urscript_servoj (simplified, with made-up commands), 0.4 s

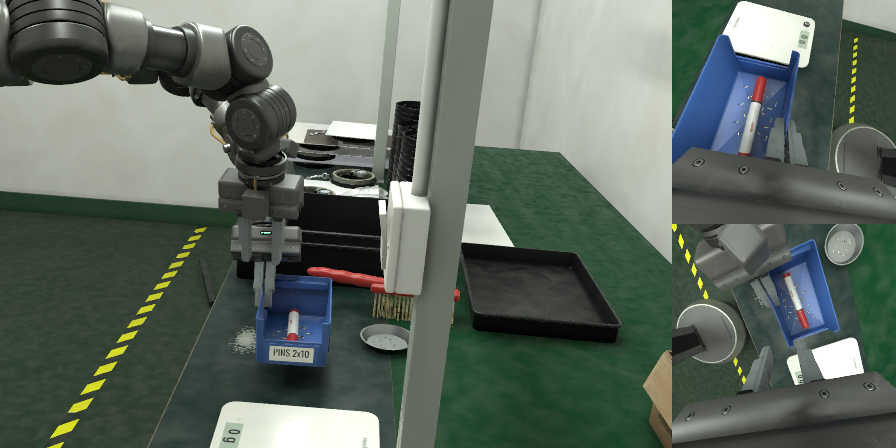R joints 111 4 -122 64 -61 35 72, 645 -77 211, 2 16 -99, 99 -12 0, 33. L joints 94 13 -123 71 -21 26 76, 642 1 97, 5 -63 -77, -100 -3 -4, 3. Torso joints 673. Camera 757 -1116 626, -1 94 -33, 100 3 7
right: servoj([1.9324, 0.0686, -2.1222, 1.1205, -1.0652, 0.6037, 1.2565])
right: rq_move(179)
left: servoj([1.6431, 0.2224, -2.1398, 1.2382, -0.3670, 0.4575, 1.3179])
left: rq_move(249)
set_torso([0.673])

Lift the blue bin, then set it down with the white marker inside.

right: servoj([1.9501, 0.1033, -2.1222, 1.1455, -1.0758, 0.6084, 1.2383])
left: servoj([1.5531, 0.1802, -2.1448, 1.0990, -0.3413, 0.4705, 1.2852])
left: rq_move(255)
